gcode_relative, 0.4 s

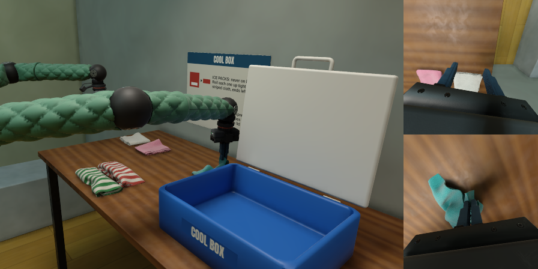R 910 -631 94, 1 1 -100, 87 -49 0, 4. L 797 98 184, 0 -3 -100, 37 93 -3, 59. Camera -76 -1317 525, 74 61 -27, 64 -77 3

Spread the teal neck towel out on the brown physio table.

T1 G91 G1 X-10.1 Y34.4 Z60.2 A2.4 B-0.2 C-10.6 S6.4
T2 G91 G1 X-5.5 Y12.8 Z2.1 A-3.1 B-0.6 C-13.7 S59.1
